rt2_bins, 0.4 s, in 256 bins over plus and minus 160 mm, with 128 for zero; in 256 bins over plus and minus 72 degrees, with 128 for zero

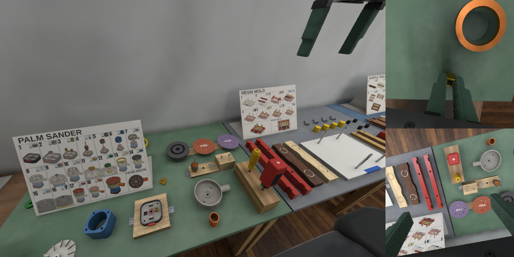R 405 -386 532, 0 0 -100, 0 100 0, 110. L 402 530 32, -1 0 -100, -98 20 1, 11. Base. Head -16 36. Camera 167 -24 567, 77 -22 -59, -28 -96 0

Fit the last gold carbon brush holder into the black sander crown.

0 128 128 128 128 128 128 0 151 77 164 128 128 130 255 128 128 128 128 128
